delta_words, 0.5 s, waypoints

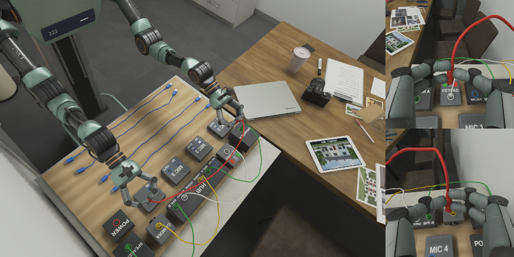R -72 770 214, 64 44 -64, -71 0 -71, 3, tips 0 -13 130, 12 6 131, -12 8 132. L 232 770 518, 63 43 -64, -71 -1 -70, 4, tips 0 13 128, 12 -6 130, -12 -10 130. Base. Camera 1006, 7 84 53, 100 -8 0

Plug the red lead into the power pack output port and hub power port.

R left 2 down 4 near 7 tipaway 0 close 3t500510494i500492496m500490495 L left 2 down 2 near 8 tipaway 0 close 4t500489493i500510494m500510494 B552443447
